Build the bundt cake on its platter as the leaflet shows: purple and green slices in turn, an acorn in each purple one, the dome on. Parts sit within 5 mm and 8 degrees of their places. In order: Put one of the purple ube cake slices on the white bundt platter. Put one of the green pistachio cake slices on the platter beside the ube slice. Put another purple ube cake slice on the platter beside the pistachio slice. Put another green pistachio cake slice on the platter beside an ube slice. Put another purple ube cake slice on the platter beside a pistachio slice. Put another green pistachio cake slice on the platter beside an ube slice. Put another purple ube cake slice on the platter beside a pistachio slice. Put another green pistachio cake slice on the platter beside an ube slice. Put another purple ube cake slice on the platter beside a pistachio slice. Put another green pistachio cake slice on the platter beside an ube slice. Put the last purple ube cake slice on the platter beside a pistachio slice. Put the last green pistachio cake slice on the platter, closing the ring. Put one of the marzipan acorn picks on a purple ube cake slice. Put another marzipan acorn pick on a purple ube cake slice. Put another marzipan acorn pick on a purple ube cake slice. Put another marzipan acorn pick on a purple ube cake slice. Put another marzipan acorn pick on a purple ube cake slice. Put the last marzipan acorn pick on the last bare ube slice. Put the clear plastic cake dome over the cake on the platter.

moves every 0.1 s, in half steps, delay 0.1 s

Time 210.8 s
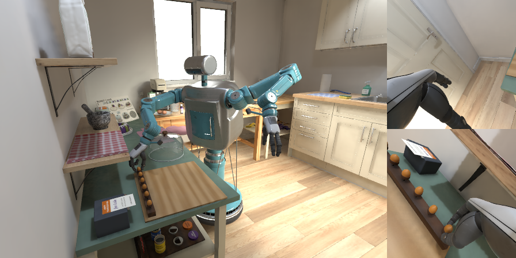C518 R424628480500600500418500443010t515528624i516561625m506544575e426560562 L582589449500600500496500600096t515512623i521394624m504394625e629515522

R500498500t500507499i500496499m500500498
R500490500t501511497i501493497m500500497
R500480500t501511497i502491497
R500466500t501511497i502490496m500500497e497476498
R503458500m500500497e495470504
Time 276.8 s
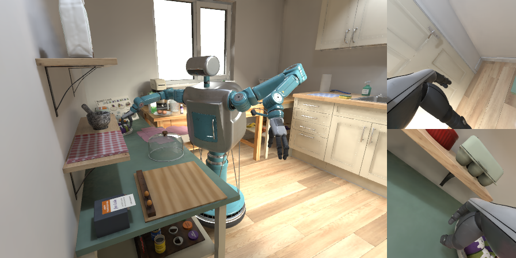C518 R363613629495600500402495483018t515523625i515569626m507543574e445556679 L585589441500600500496500600096t515512623i521394624m504394625e632515514

B508519500
B514531500
B520542500
B523549500
B524552500
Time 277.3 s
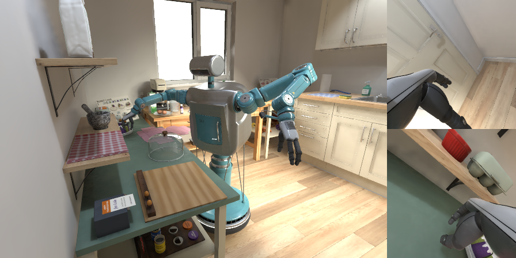C518 R370614613495600500402495483018t515523625i515569626m507543574e451556667 L592589425500600500496500600096t515512623i521394624m504394625e638515502

B524552500
B522548500
B519541500
B515531500
B509519500
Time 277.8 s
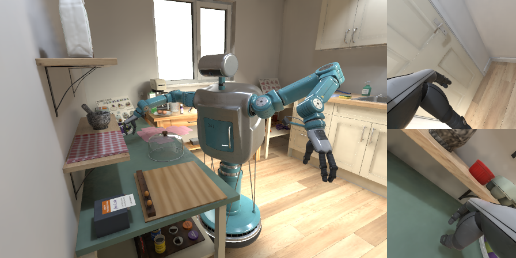C518 R382613587495600500402495483018t515523625i515569626m507543574e463556640 L605589399500600500496500600096t515512623i521394624m504394625e651515474

hold
hold
hold
hold
hold
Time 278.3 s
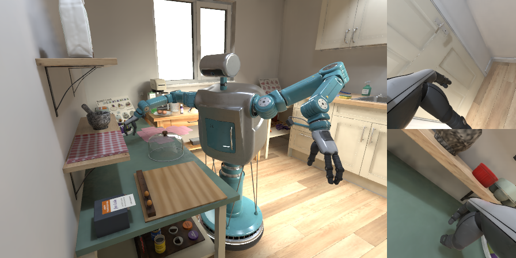C518 R384613584495600500402495483018t515523625i515569626m507543574e465556635 L606589396500600500496500600096t515512623i521394624m504394625e653515470

hold
R502500497
R513500479500494500500
R524500458500488500500
R535500429500482500500
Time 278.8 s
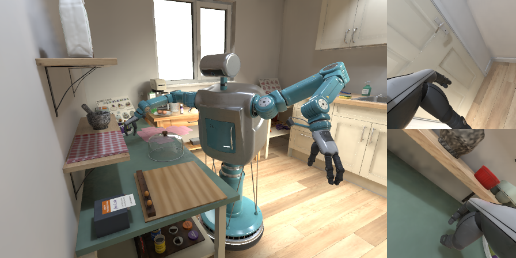C518 R386613579495600500402495479018t515523625i515569626m507543574e465555635 L606589396500600500496500600096t515512623i521394624m504394625e653515470

R544500403501478498500e472502487
R549500389500474497500e461504479
R550500385498472499500e451500469
R552502385500472497500e444496464
R552500385501472498500e438498457
